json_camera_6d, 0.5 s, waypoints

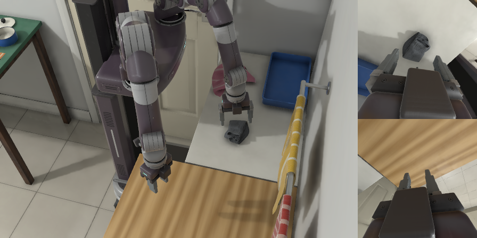R -65 206 1310, 4 67 74, -64 59 -49, 40. L 217 3 1548, 11 67 73, -99 9 6, 94. Base. Camera 2070, -4 -66 -75
{"right": {"position": [-0.065, 0.206, 1.310], "rotation": [0.769, 0.455, -0.449, -0.638, 0.591, -0.494], "gripper": 0.040}, "left": {"position": [0.217, 0.003, 1.548], "rotation": [0.027, 0.733, -0.680, -0.994, 0.095, 0.062], "gripper": 0.094}, "base": [0.000, 0.000, 0.000]}

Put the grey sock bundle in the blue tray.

{"right": {"position": [-0.065, 0.207, 1.310], "rotation": [0.769, 0.455, -0.449, -0.638, 0.590, -0.494], "gripper": 0.040}, "left": {"position": [0.221, -0.004, 1.555], "rotation": [-0.338, 0.717, -0.609, -0.940, -0.227, 0.254], "gripper": 0.094}, "base": [0.000, 0.000, 0.000]}
